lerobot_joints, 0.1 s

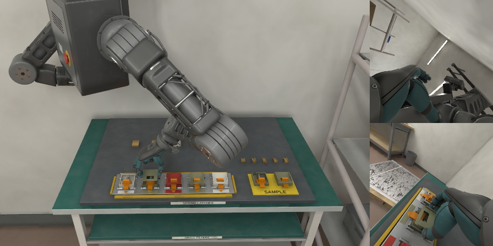R joints 34 55 -99 124 69 -59 -85, 103 -148 74, 0 0 -100, -87 49 0, 51, tips 15 13 124, 24 79 126, 7 79 125, -10 43 56. L joints -54 13 -7 138 155 -81 13, 146 147 518, -40 -20 90, -79 57 -22, 96, tips 15 12 123, 21 -106 124, 4 -106 125, -13 -107 122. Torso joints 567. Base. Camera -231 -990 873, 42 73 -54, 87 -50 0
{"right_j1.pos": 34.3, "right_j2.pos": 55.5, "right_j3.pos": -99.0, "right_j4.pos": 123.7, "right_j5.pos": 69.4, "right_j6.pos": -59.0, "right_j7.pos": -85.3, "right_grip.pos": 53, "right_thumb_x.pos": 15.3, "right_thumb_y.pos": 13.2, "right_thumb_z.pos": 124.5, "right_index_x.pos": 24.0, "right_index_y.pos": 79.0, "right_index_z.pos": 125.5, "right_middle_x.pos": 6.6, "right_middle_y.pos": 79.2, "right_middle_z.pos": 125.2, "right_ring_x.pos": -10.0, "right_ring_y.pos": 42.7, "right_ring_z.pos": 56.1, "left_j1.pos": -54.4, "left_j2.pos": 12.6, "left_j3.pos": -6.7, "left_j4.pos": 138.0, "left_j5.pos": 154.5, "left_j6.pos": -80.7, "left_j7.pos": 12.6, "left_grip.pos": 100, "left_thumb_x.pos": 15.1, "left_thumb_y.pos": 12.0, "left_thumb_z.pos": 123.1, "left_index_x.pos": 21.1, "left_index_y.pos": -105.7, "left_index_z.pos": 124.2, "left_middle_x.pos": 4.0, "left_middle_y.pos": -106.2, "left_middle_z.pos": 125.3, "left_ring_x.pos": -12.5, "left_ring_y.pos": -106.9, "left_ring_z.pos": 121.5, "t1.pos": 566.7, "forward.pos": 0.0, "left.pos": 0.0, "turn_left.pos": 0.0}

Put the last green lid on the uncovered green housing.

{"right_j1.pos": 33.8, "right_j2.pos": 54.8, "right_j3.pos": -99.1, "right_j4.pos": 122.0, "right_j5.pos": 70.0, "right_j6.pos": -58.4, "right_j7.pos": -86.5, "right_grip.pos": 37, "right_thumb_x.pos": 16.4, "right_thumb_y.pos": 31.5, "right_thumb_z.pos": 121.6, "right_index_x.pos": 23.4, "right_index_y.pos": 68.8, "right_index_z.pos": 124.4, "right_middle_x.pos": 6.3, "right_middle_y.pos": 69.8, "right_middle_z.pos": 123.1, "right_ring_x.pos": -9.9, "right_ring_y.pos": 42.2, "right_ring_z.pos": 56.3, "left_j1.pos": -54.4, "left_j2.pos": 12.6, "left_j3.pos": -6.7, "left_j4.pos": 138.0, "left_j5.pos": 154.5, "left_j6.pos": -80.7, "left_j7.pos": 12.6, "left_grip.pos": 100, "left_thumb_x.pos": 15.0, "left_thumb_y.pos": 11.9, "left_thumb_z.pos": 123.1, "left_index_x.pos": 21.1, "left_index_y.pos": -105.6, "left_index_z.pos": 124.2, "left_middle_x.pos": 4.0, "left_middle_y.pos": -106.2, "left_middle_z.pos": 125.3, "left_ring_x.pos": -12.6, "left_ring_y.pos": -106.9, "left_ring_z.pos": 121.5, "t1.pos": 566.7, "forward.pos": 0.1, "left.pos": -0.1, "turn_left.pos": 0.0}
